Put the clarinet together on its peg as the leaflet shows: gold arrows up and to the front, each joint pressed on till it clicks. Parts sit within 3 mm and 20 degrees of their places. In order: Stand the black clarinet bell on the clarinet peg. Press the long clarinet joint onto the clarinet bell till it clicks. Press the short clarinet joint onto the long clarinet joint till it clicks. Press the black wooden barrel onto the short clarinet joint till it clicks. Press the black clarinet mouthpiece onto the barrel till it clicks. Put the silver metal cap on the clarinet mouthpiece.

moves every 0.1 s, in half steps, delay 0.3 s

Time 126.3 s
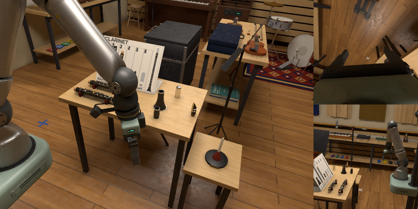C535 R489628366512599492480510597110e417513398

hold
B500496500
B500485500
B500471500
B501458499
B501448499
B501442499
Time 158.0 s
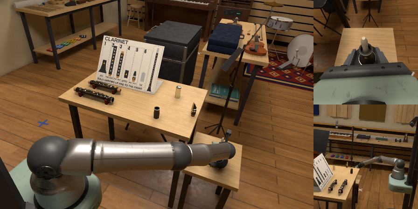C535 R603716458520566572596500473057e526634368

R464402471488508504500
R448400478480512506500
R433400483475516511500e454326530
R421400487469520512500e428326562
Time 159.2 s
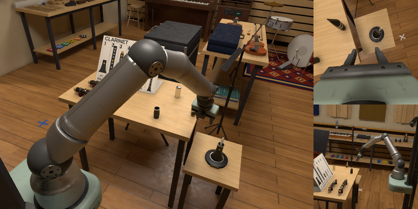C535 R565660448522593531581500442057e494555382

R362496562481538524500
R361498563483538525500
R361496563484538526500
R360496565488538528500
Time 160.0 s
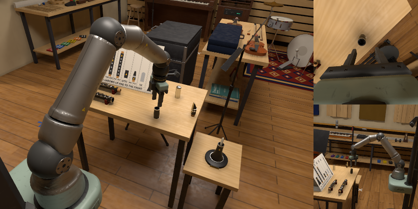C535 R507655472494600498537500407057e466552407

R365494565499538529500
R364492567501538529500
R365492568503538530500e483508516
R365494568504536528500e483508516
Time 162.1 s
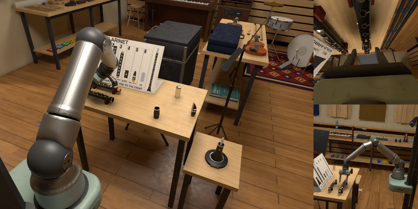C535 R418664515445580523462500408057e449566427

R474536508496500488500
R474540508499500495492
R480540509
R481534507
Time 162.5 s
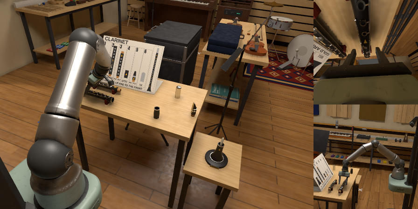C535 R413669516452586520462500407060e443567430

R485526505
R488520504500500500497
R493512503500500500507
R496506502
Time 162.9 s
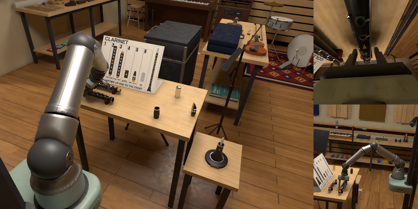C535 R408678518454586519462500407052e439573434

hold
R500502500
R501500498500500500460
R501500498500500500460
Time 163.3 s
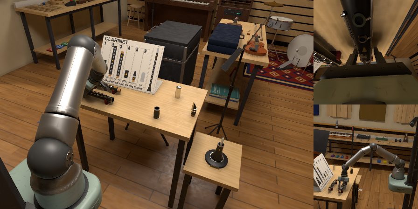C535 R407680519454586519462500407049e438575435

R500500500500500500465
hold
hold
R500498500
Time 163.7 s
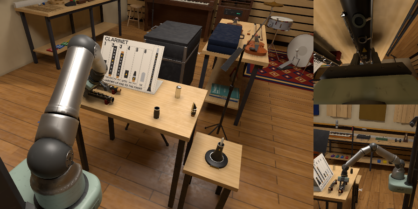C535 R407680519454586519462500407030e439575435

R500494500
R500484500
R500472500
R500458500
R500448500
R501448498
R502452501
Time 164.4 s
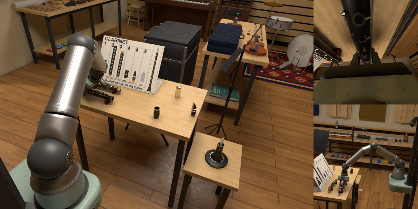C535 R407674519453586519462500407030e438572433

R500466500498500499500
R500478500
R500490500
hold
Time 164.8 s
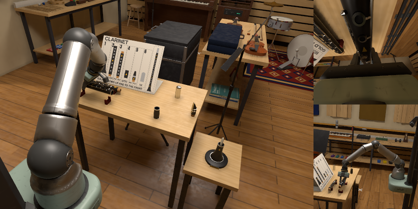C535 R407665519453586519462500407030e437568430

hold
R513494494498496496500
R529490487498492492500
R556482478497484486500
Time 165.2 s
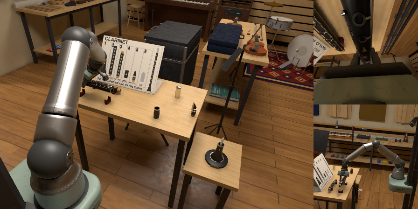C535 R407663519453586519462500407030e437567430

R580476469494476482500
R601470461493470477500
R615464457493466473500
R618462455495464469500
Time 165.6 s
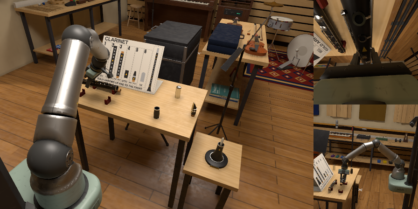C535 R416661515458590513471500404030e438565428

R620462456497464470500
R622462457500464469500
R621462459501464471500
R621462459503464472500
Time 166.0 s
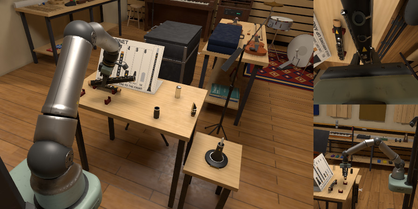C535 R444652504478598500500500400030e443559423

R622460461506464471500
R622460461509466470500
R619460462510466471500
R619458462512464472500
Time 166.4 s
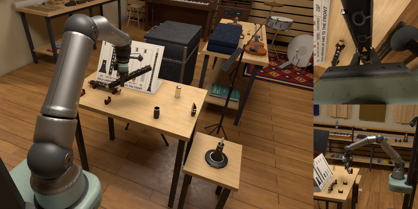C535 R467645497496600500524501403030e445554417

R618458464513464475500
R617458465514466476500
R616458467517466475500
R614458466519466476500
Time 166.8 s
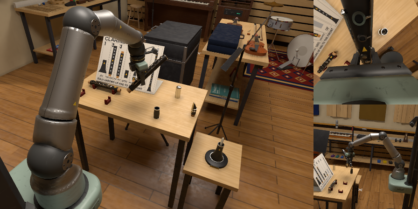C535 R496636487517598511552501415030e451544405

R614460466520466479500
R611468467520468482500
R609478470520470482500
R604504474522476483500
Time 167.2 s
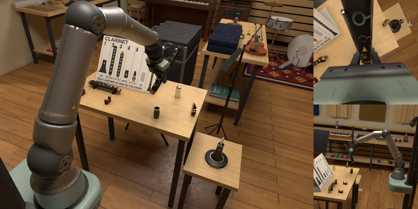C535 R519628481527592528571500429030e455540396

R601532477520482486500
R599556480519488488500
R595568482521492489500
R594576484521494489500
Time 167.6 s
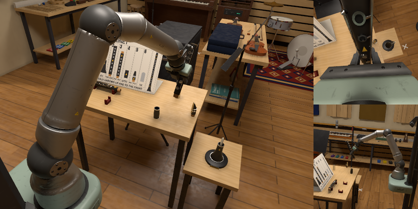C535 R545628474531582549584500446030e472541385

R595576482521494489500
R592576483520494491500
R595576482520494491500
R593576486520494491500
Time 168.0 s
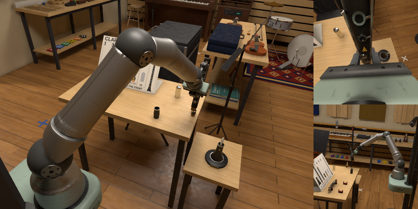C535 R566644470535571561587499451030e496555376

R592576483521494492500
R588574483521494492500
R585572483519494493500
R569560486513496494500
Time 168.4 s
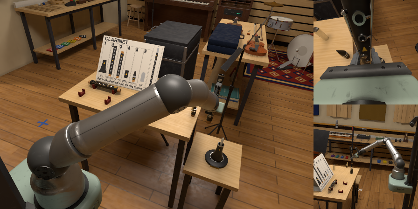C535 R584658467536561571589499455030e514573365

R551548489508498498500
R532532494
R517518499
R505506499501500498500
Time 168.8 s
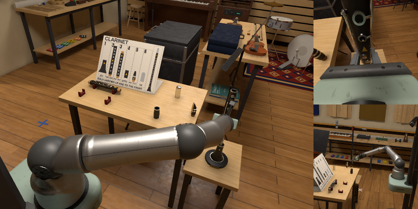C535 R602672463537551578591499458030e526604354

hold
hold
hold
hold
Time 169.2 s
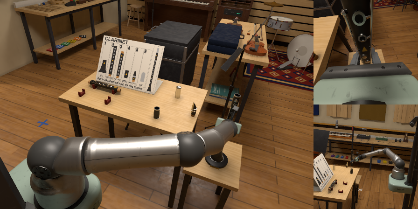C535 R605676462537550579591499458030e527612354

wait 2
R499500502502500501500
hold
R500504500
R500510500
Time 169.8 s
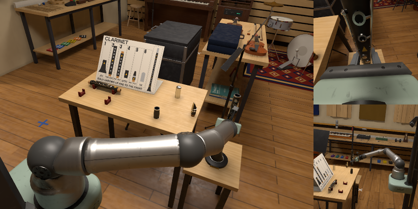C535 R605676462536550579591500458030e527612354

R499518502
R499522502
R500530500
R501538498
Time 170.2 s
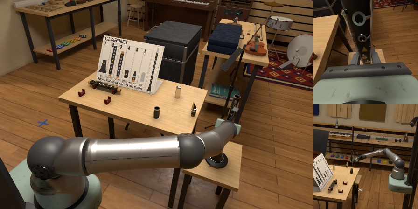C535 R605678463536549579591500458030e527614354

R500542500
R500538500
R500532500
R498528499
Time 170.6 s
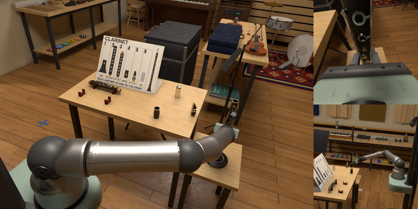C535 R605685463536549579591500458030e528619355

R500524500
R500524500
R499524502
R499522502
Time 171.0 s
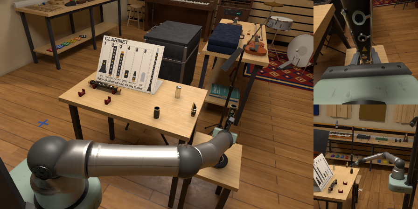C535 R605692463536549579591500458030e528626355

R501524503
R501526503499500502500
R499520502
R499512502
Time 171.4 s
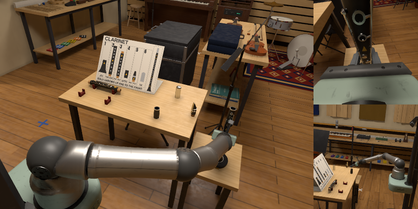C535 R605695463537548579591500458029e527630356

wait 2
R499504502
R499500502
R497496501
R497492501
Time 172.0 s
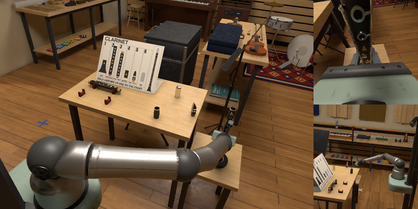C535 R605696463537548579591500458030e527630356

R500492500
hold
R500496500
hold
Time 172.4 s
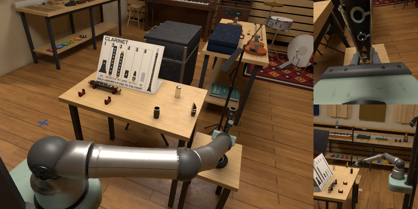C535 R605695463536549579591500458030e528629356

hold
R500502500
R500506500
R500506500
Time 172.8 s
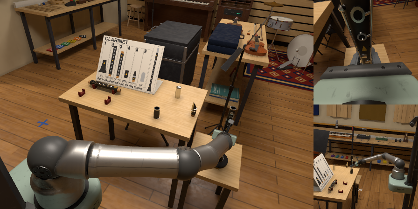C535 R605695463536549579591501458030e528629356

R500502500500500500522
hold
hold
hold
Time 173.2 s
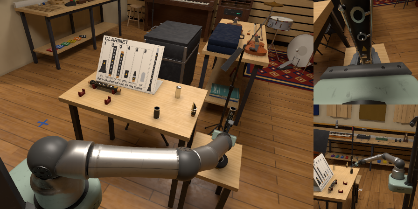C535 R605696463536549579591501458030e527630356

R498500499
R497494493
R495486485
R489472472
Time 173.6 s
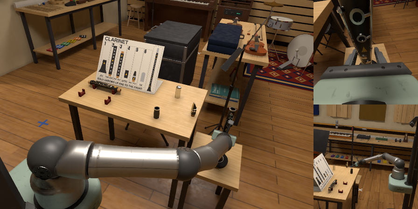C535 R605696463536549579591501458052e527630356

R481460463
R475446452499498502500
R467438450496496502500
R453432453491494504500
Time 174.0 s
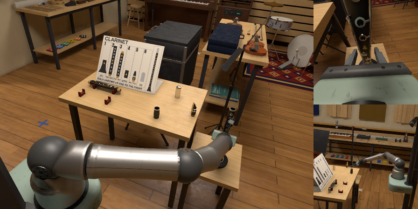C535 R603692458536549579591501458052e528626352

R439430461484492507500
R424424471476488509500
R414420476469484512500
R409418480467484513500
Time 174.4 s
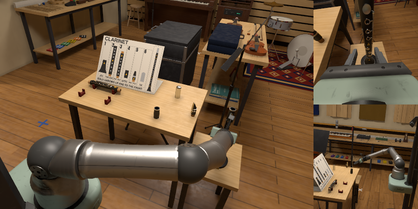C535 R593676447532555577592500461052e525601339

R408424486467486513504
R407440502467496513500
R405458522468508511497
R403478544469520512500e412416615
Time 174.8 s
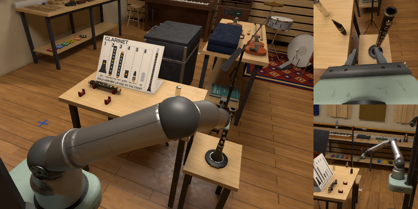C535 R573659442519574565596500471056e511568346

R404494559471530513500e419442619
R404504566471534513500e426466614
R405506569473536514500e428482611
R403508572474538517500e433494607
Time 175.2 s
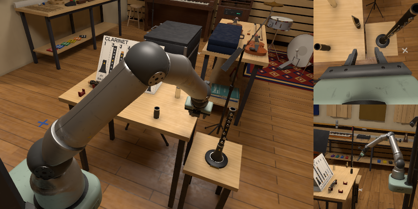C535 R555653448519586547592501461053e497552362

R400506573475540518500e444506597
R397508571476540521500
R396508572478538522500
R397508573481538524500
